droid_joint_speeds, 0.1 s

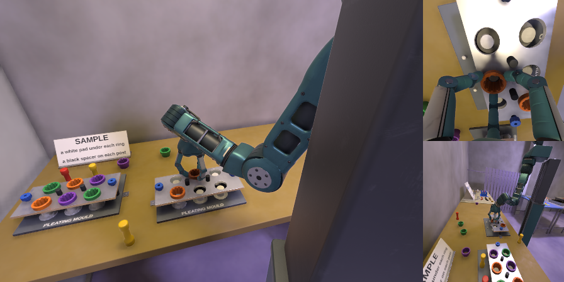R joints -68 15 96 -40 -102 -110, 287 336 70, -1 0 -100, -97 24 1, 43, tips 0 -30 152, 26 15 152, -26 15 152. Torso joints 721. Base. Camera -251 159 511, 85 18 -49, 19 -98 -3

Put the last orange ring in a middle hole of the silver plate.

[0.00, 0.01, 0.03, -0.01, -0.03, -0.03, 0.80, 0.000, -0.060, 0.030, 0.070, 0.050, 0.030, -0.070, 0.050, 0.030, 0.000, 0.000, 0.000, 0.00]
